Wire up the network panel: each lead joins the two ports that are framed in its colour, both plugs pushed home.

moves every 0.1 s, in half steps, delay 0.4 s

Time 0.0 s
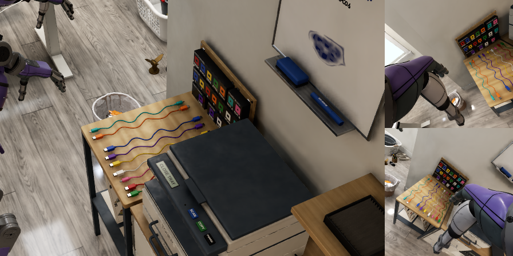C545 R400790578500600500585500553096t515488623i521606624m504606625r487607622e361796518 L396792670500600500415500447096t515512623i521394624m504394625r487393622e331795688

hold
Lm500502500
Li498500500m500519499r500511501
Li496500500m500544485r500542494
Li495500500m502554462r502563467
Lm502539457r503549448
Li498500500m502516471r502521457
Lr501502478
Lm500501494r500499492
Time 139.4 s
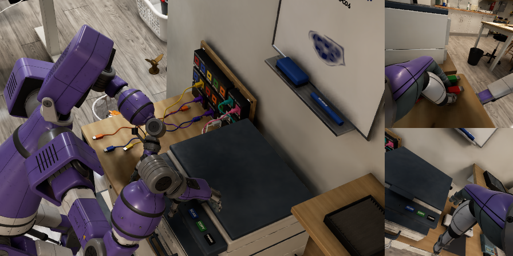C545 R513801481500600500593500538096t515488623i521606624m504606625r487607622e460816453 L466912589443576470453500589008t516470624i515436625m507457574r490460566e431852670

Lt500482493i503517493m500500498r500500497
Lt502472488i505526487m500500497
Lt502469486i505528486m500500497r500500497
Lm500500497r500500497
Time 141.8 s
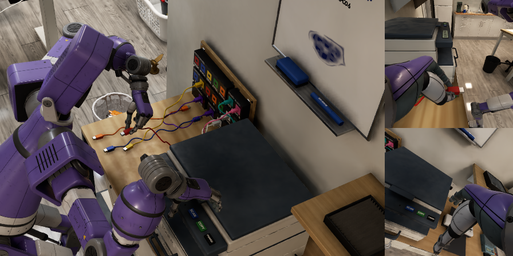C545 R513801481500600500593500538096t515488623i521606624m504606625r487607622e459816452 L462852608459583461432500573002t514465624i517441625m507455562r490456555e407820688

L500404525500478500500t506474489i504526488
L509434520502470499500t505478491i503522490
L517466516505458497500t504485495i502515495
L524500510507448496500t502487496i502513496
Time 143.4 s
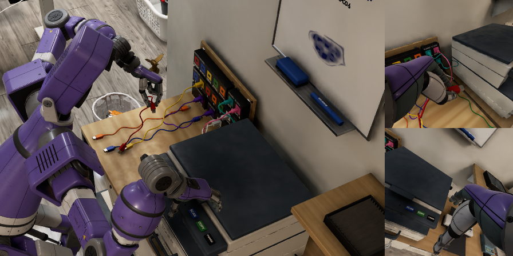C545 R513801481500600500593500538096t515488623i521606624m504606625r487607622e459816452 L483842624508588453401500484002t518466624i516441625m507455562r490456555e395810690

L540532554515434508500
L535528549511434508500
L532528547507434505500t504471487
L529528546504436503500e560502477
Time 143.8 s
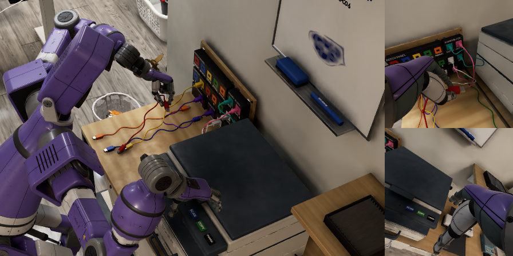C545 R513801481500600500593500538096t515488623i521606624m504606625r487607622e459816452 L495852637518593470415499447002t516465624i516441625m507455562r490456555e406810688

L529528546500434500500e557502474
L530528543499436494500t504474489i505526488e552508474
L530528543498436488500t504472488i505527487e547516477
L528528544497436481500t504471487i506528486e542520477
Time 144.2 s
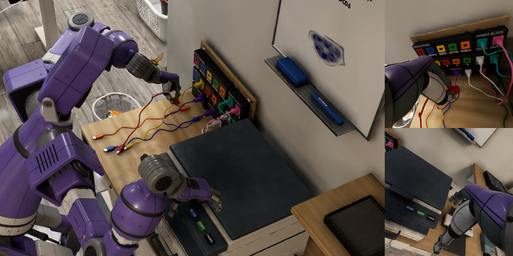C545 R513801481500600500593500538096t515488623i521606624m504606625r487607622e459816452 L502858648525595484448500415002t517465624i516441625m507455562r490456555e419810684

L528530544498438479500t503471487
L529530546502440474500
L532532547504442473500
L534530543506448474500
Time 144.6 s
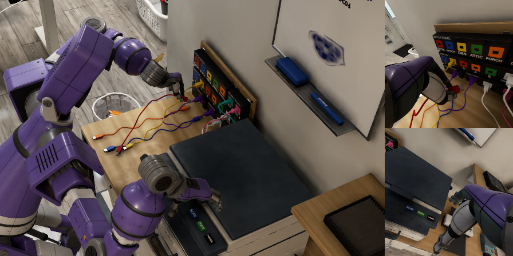C545 R513801481500600500593500538096t515488623i521606624m504606625r487607622e460816453 L508863657537593497491500400002t518466624i516441625m507455562r490456555e429813679

L537528539508456477500
L538528532508468485500e536520470
L536524526504482491500e531512472
L523512513503492496500
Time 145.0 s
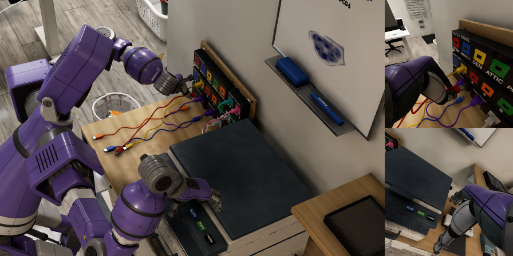C545 R513801481500600500593500538096t515488623i521606624m504606625r487607622e460816453 L515870668551585517532500405002t518465624i516441625m507455562r490456555e437820674

hold
L498502501t501474489i505526488
Lt500482494i503518493
L500500500t499487496i502513495
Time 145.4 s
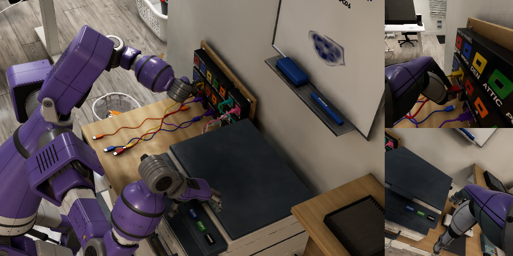C545 R513801481500600500593500538096t515488623i521606624m504606625r487607622e459816452 L522874673554580528546500411002t518465624i516441625m507455562r490456555e442823669

hold
L502500499
L507500501
L513502502
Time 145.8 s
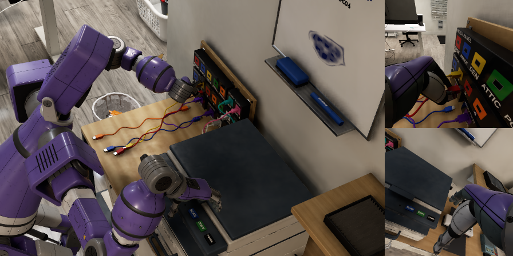C545 R513801481500600500593500538096t515488623i521606624m504606625r487607622e460816453 L522874674553580529547500412003t517466624i516441625m507455562r490456555e443823669

L515502503
L514500504
L510498506
L509498504
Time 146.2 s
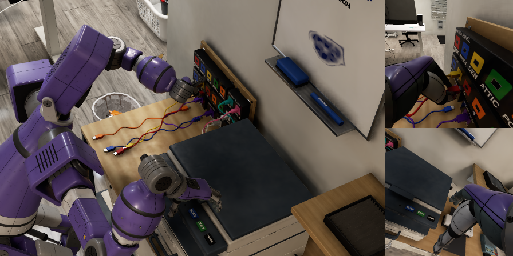C545 R513801481500600500593500538096t515488623i521606624m504606625r487607622e460816453 L523874674553580529547500412003t516466624i516441625m507455562r490456555e443823668

Lt503483494i503517494
Lt505480493i504520492
Lt505478491i504523490
Lt506476490i504526488
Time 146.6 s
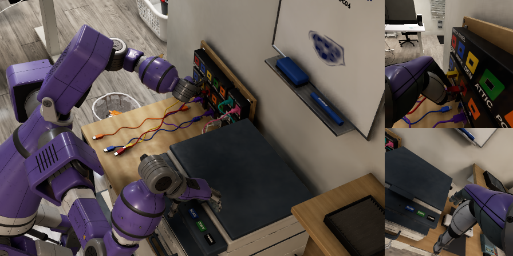C545 R513801481500600500593500538096t515488623i521606624m504606625r487607622e460816453 L525874675553580529547500412003t514466624i516440625m507455562r490456555e445824667

L505502502t507474489i502529486
Lt510473488i501530484
Li504529486
hold
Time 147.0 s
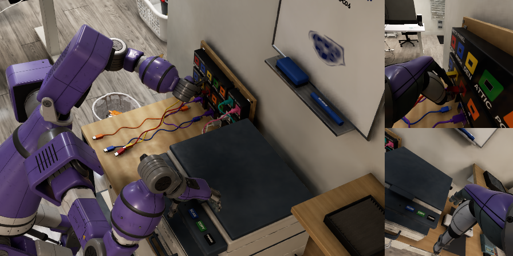C545 R513801481500600500593500538096t515488623i521606624m504606625r487607622e460816453 L525874675553580529547500412001t513464623i521441626m507455562r490456555e445824667

hold
hold
hold
Lt511472487
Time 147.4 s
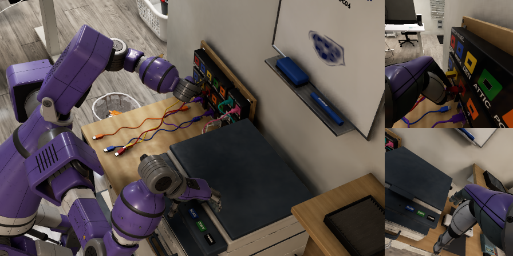C545 R513801480500600500593500538096t515488623i521606624m504606625r487607622e460816453 L526874675553580528547500412002t513465624i516440625m507455562r490456555e445824666

hold
hold
hold
Lt505475489i505526488
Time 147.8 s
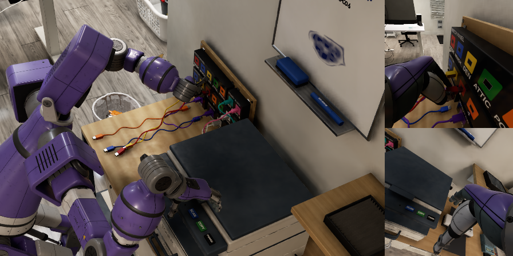C545 R513801481500600500593500538096t515488623i521606624m504606625r487607622e460816453 L526874675553580528547500412002t514465624i516440625m507455562r490456555e445824666

Lt506472487i506529486
hold
hold
L497500499
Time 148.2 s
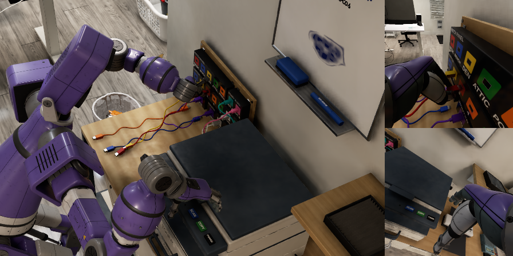C545 R513801480500600500593500538096t515488623i521606624m504606625r487607622e460816453 L526874675553580528546500411002t517465624i516440625m507455562r490456555e445824666

L492500498
L489500497
L486500496
Lt502478491i504523490
L497500499t499487496i503515495
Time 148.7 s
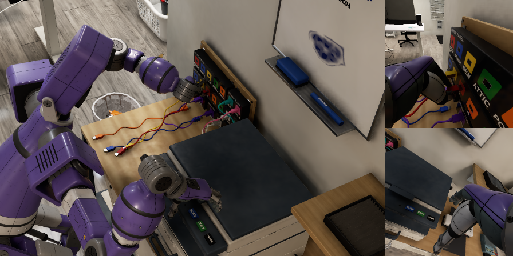C545 R513801481500600500593500538096t515488623i521606624m504606625r487607622e460816453 L526874675554579528546500411002t517465624i516441625m507455562r490456555e445824666

Lt498488497i501514495
Lt499488496i499515494
hold
hold
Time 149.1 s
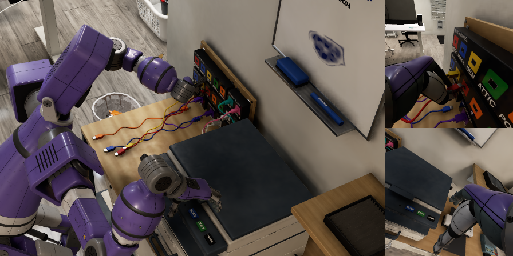C545 R513801481500600500593500538096t515488623i521606624m504606625r487607622e460816453 L524874674554579529547500412003t521465624i519440626m507455562r490456555e444824668

Lt501486496i502513496
L500500500500502500500
L500500500502508504500
L500500500506516506500
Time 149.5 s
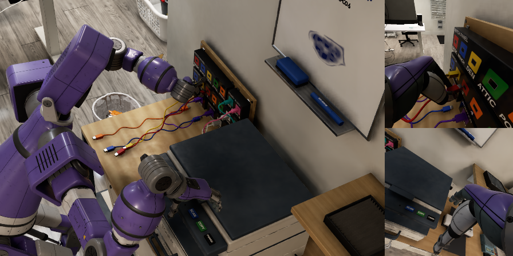C545 R513801481500600500593500538096t515488623i521606624m504606625r487607622e460816453 L524874674554580529547500412003t519467624i516441625m507455562r490456555e444824668

L498500501508520507500
L499500503509522509500t500487496i503515495
L499500503509522509500e491488509
L498500501508518507500
